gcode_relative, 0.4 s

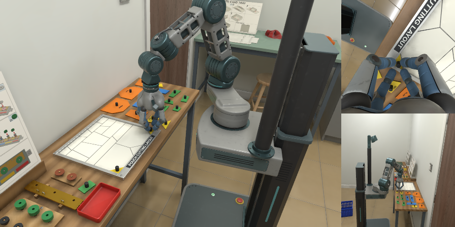R 361 107 40, 0 0 -100, 96 -28 0, 21, tips 0 -20 157, 20 0 157, 0 20 158, -20 0 157. Base. Camera 66 929 634, 22 -82 -53, -96 -27 3

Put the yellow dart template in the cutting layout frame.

G91 G1 X-20.2 Y-35.7 Z24.8 A0.0 B-0.1 C7.1 S21.7
